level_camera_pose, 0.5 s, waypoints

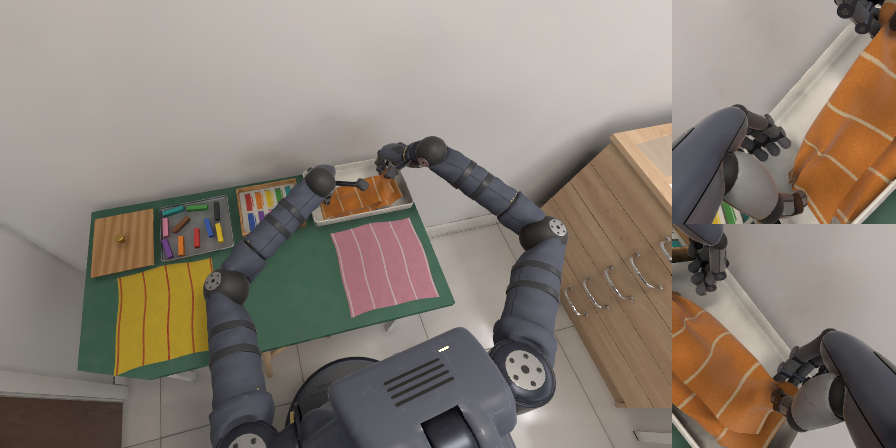R 175 832 617, 0 100 0, -58 0 82, 2, tips 16 42 122, 21 58 124, 4 60 124, -13 57 122, -28 59 109. L 6 861 567, 1 100 -1, -4 -1 -100, 48, tips 15 -15 124, 21 -78 126, 4 -78 125, -13 -79 122, -27 -80 110. Base. Camera 924, 3 88 47, 100 -3 0
R544708404500600500442500582002t500500500i500500500m500500500r500500500l500500500 L501715392501600499496499400048t500500500i500500500m500500500r500500500l500500500 B500500500

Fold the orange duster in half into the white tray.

R544708404500600500442500582001t500504499i500497499m500499499r500501500 L503722394500600496496496400044t500499500i500502500m500501499r500502500l500502500
